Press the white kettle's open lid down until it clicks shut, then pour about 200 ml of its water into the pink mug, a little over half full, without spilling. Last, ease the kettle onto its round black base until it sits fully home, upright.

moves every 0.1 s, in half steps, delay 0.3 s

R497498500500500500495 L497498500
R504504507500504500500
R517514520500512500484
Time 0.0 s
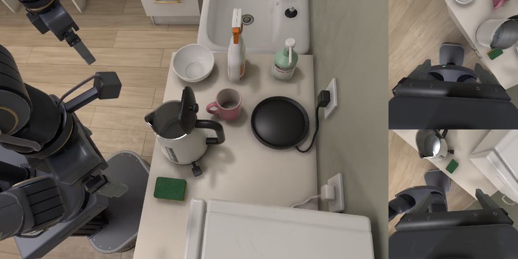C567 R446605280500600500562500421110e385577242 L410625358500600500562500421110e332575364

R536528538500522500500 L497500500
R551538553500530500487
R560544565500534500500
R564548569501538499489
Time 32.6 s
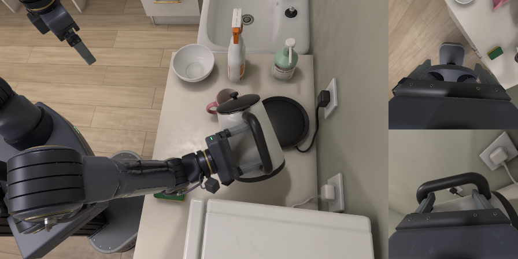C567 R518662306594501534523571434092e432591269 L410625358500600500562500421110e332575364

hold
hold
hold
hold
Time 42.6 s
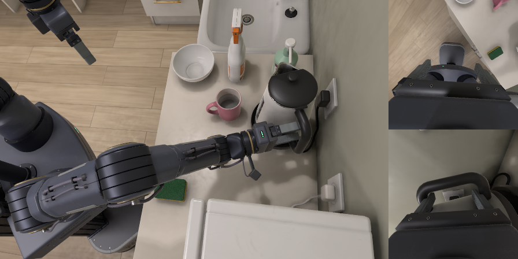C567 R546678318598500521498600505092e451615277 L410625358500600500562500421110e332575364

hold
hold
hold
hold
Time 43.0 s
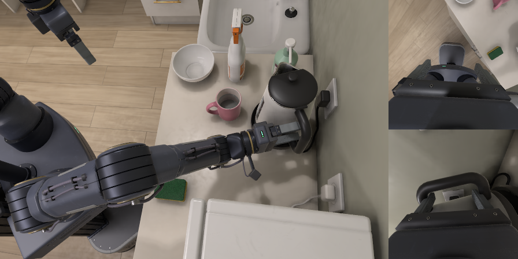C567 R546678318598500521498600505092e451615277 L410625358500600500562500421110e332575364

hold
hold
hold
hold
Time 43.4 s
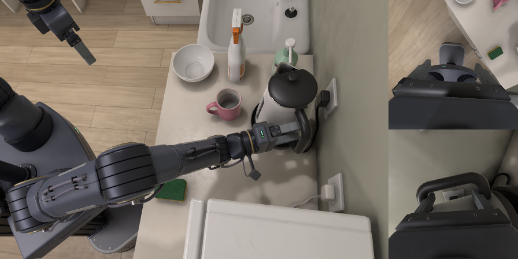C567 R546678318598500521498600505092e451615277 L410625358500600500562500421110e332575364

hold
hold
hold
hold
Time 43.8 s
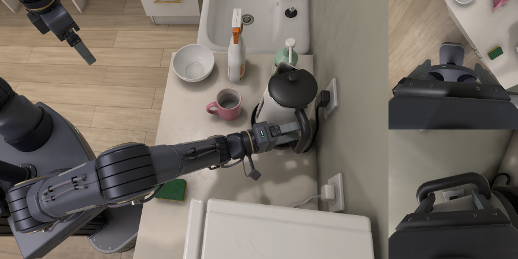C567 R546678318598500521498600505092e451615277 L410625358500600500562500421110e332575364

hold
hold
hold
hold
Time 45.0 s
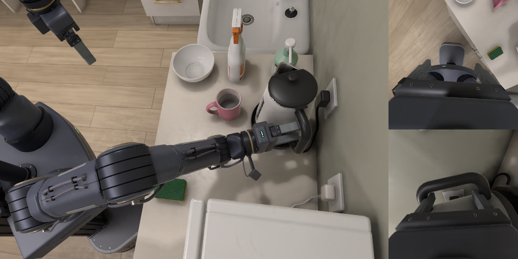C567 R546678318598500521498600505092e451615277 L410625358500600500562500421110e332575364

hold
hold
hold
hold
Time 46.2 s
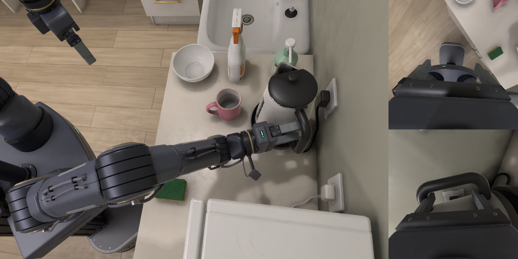C567 R546678318598500521498600505092e451615277 L410625358500600500562500421110e332575364

hold
hold
hold
hold
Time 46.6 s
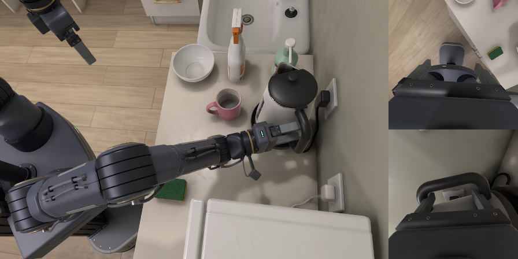C567 R546678318598500521498600505092e451615277 L410625358500600500562500421110e332575364

hold
hold
hold
R496500501510498499500
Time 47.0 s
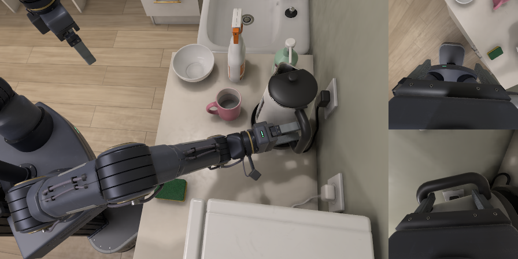C567 R546678318598500521498600505092e451615277 L410625358500600500562500421110e332575364

R494510503510496499500
R494514503
R496504501507498499500
R497500500
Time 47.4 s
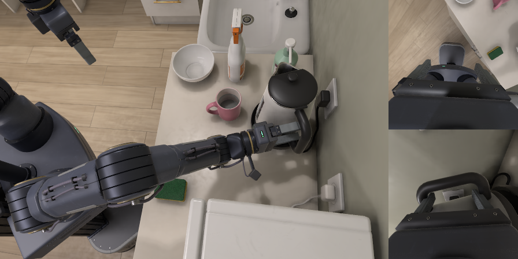C567 R546679319598500522499600507092e452616277 L410625358500600500562500421110e332575364

R497502500504500499500
R497502500503500500500
R497504500
R496506501
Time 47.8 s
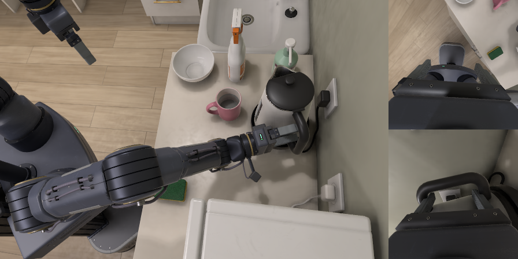C567 R546682319597499523499600507092e453618277 L410625358500600500562500421110e332575364

hold
R494500503
hold
hold
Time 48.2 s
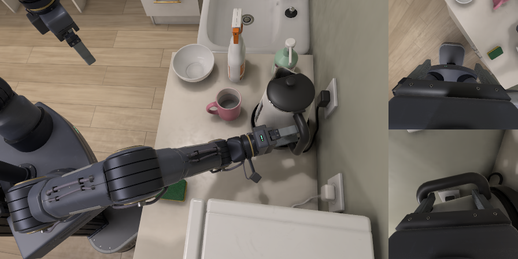C567 R546683318597500523498600508092e453618277 L410625358500600500562500421110e332575364

hold
hold
hold
hold
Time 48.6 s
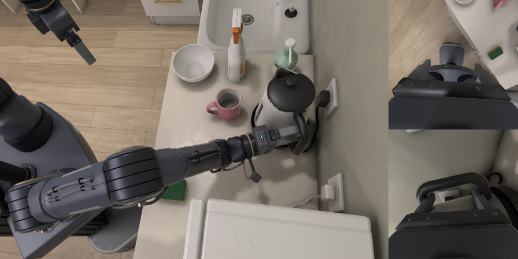C567 R546683318597500523498600508092e453618277 L410626358500600500562500421110e332576364

hold
hold
R494500503
hold
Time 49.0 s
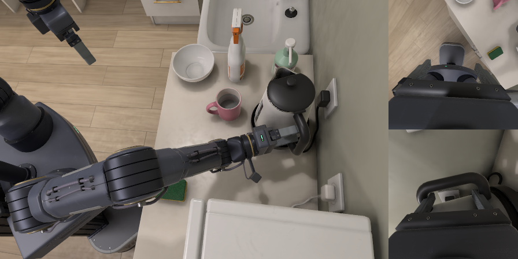C567 R546683318597500523498600508092e453618277 L410625358500600500562500421110e332576364

hold
hold
hold
hold
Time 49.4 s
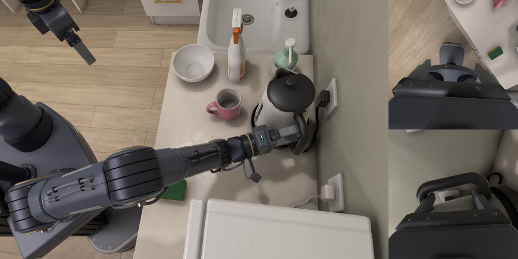C567 R546683318597500523498600508092e453618277 L410625358500600500562500421110e332576364

hold
hold
hold
hold
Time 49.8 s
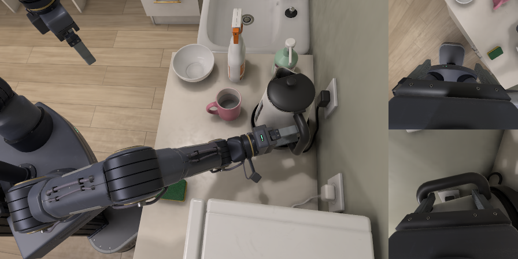C567 R546683318597500523498600508092e453618277 L410625358500600500562500421110e332576364

hold
hold
hold
hold
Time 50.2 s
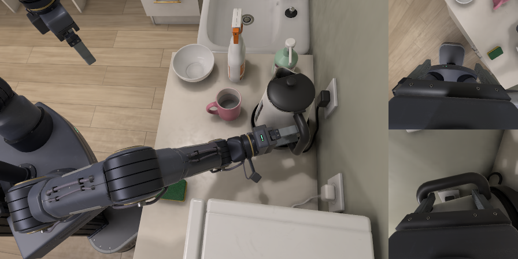C567 R546683319597500523498600508092e453618277 L410625358500600500562500421110e332576364

hold
hold
hold
hold
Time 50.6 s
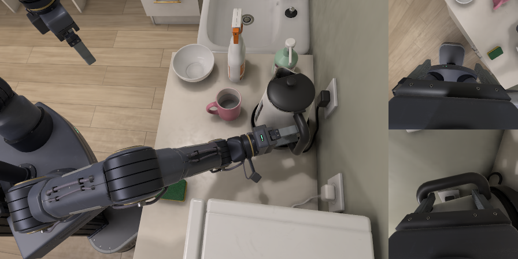C567 R546683319597500523498600508092e453618277 L410625358500600500562500421110e332576364

hold
hold
hold
hold
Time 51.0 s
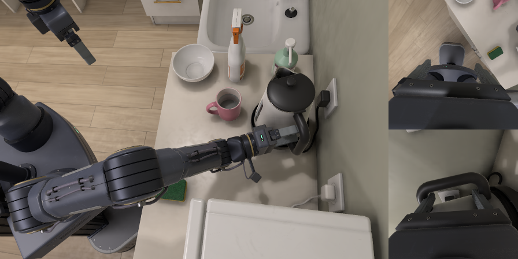C567 R546683319597500523498600508092e453618277 L410625358500600500562500421110e332576364

hold
hold
hold
hold
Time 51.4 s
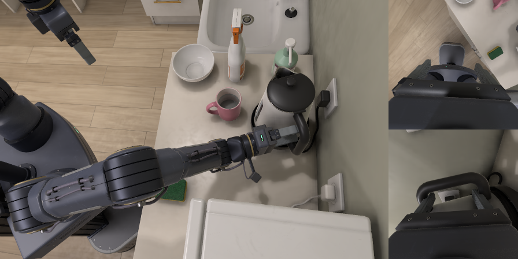C567 R546683319597500523498600508092e453618277 L410625358500600500562500421110e332576364

hold
hold
hold
R496500501499500496490
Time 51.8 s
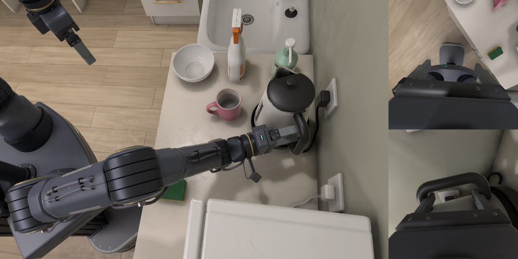C567 R546683319597500523498600508092e453618277 L410625358500600500562500421110e332576364

R496500501499500496490
R496500501499500496490
hold
R496502499500500500476
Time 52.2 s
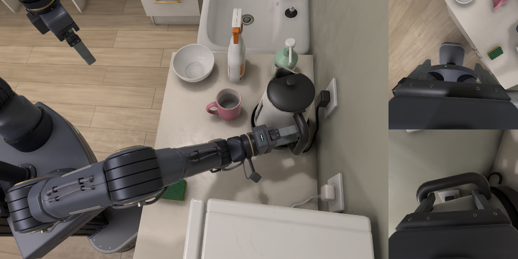C567 R546683319597500523498600508092e453618277 L410625358500600500562500421110e332576364

hold
R497498500
hold
hold
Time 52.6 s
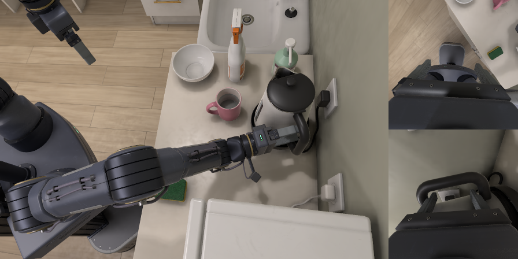C567 R546683319597499523499600508082e454619277 L410625358500600500562500421110e332576364

hold
R493498499
R477496494
R460494492
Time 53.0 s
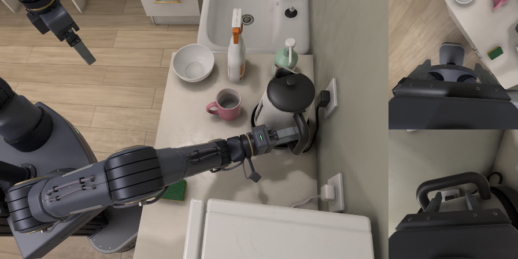C567 R546683319597499523499600508058e454619277 L410625358500600500562500421110e332576364

R445492488
R436488488499500499510
R442458488
R450428490500500500530
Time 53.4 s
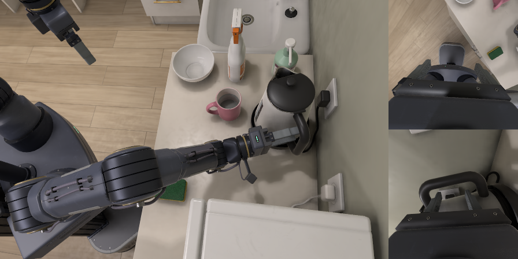C567 R541683317597499523499600508058e452616276 L410625358500600500562500421110e332576364

R460404492
R469400494500500500532
R475402494
R479416496500500500509
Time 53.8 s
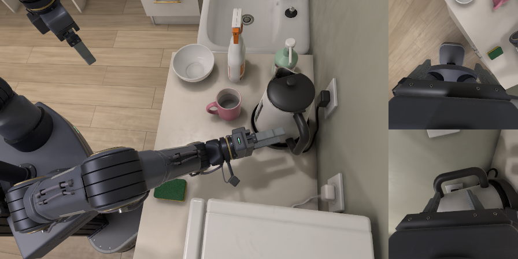C567 R529670315597499523499600507086e444603271 L410625358500600500562500421110e332576364

R484436496
R487456499
R493478499
hold
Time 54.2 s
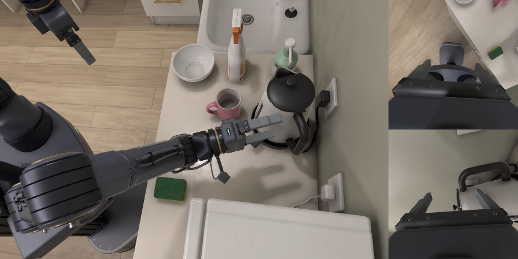C567 R525654314597499523499600507109e433592266 L410625358500600500562500421110e332576364

hold
hold
hold
hold
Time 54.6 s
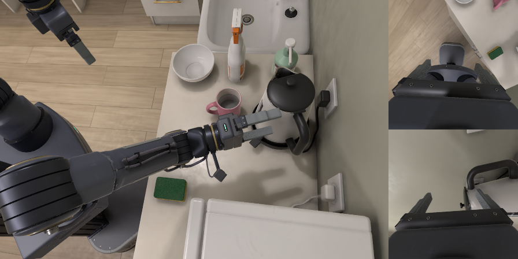C567 R524651314597499523499600507109e431591265 L410625358500600500562500421110e332576364

hold
hold
hold
hold
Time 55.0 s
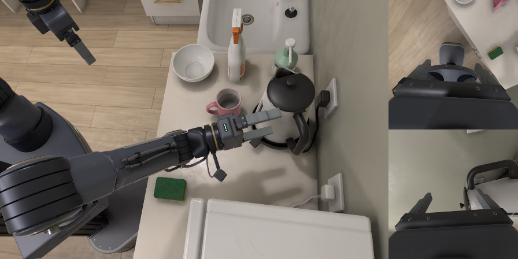C567 R524651314597499523499600507109e431591265 L410625358500600500562500421110e332576364

hold
hold
hold
hold
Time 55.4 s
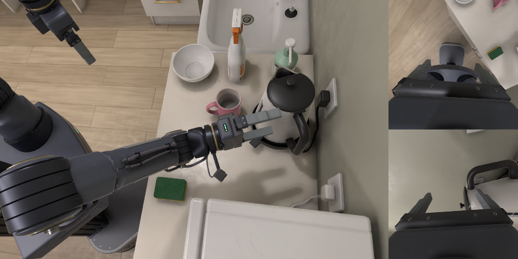C567 R524651314597499523499600507109e431591265 L410625358500600500562500421110e332576364

hold
hold
hold
hold
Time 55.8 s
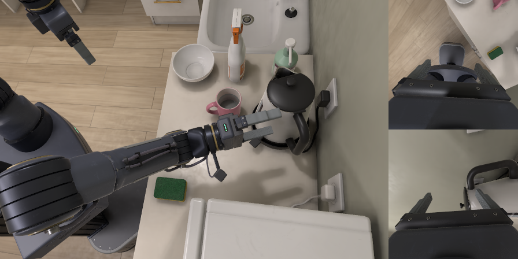C567 R524651314597499523499600507109e431591265 L410625358500600500562500421110e332576364

done
